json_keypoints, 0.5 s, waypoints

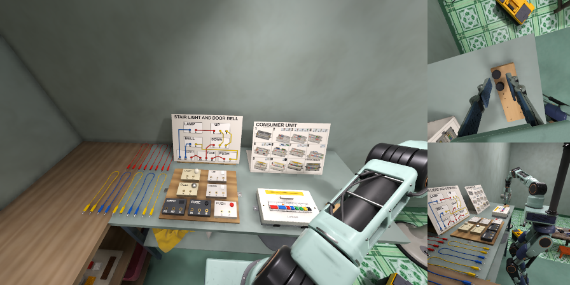R 352 -586 75, -2 1 -100, -100 2 2, 39. Base. Camera 4 140 696, 76 4 -65, 5 -100 0
{"arm": {"points": [354.8, -586.7, 195.2, 381.5, -586.2, 74.6, 322.9, -585.0, 75.9]}, "base": [0.0, 0.0, 0.000]}

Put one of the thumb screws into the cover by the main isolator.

{"arm": {"points": [371.2, -601.3, 181.6, 386.2, -590.6, 59.5, 327.9, -590.1, 66.4]}, "base": [0.0, -0.2, 0.000]}
